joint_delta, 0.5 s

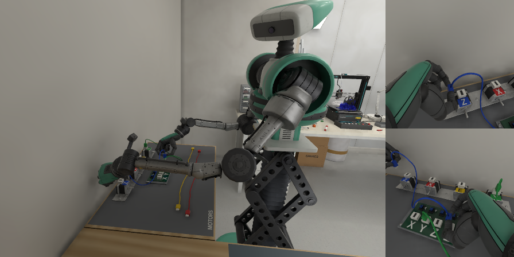R joints 7 12 -17 98 33 -52 26, 493 -49 61, 1 60 -80, 100 0 1, 5, tips 18 33 106, 18 59 109, 6 46 63, -10 43 56, -22 42 51. L joints 34 24 -17 63 63 -51 5, 626 199 93, 3 -61 -79, -100 -2 -2, 5, tips 18 -33 106, 18 -60 108, 6 -45 63, -11 -43 56, -22 -42 51. Torso joints 381. Base. Camera 269 892 562, 9 -94 -34, -99 -10 2

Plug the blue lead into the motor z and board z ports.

R506510481486498521512496t501507496i502490495m500500500r500500500l500500500 L508491495481495507494495t500496498i501505497m500500500r500500500l501500500 B500500500
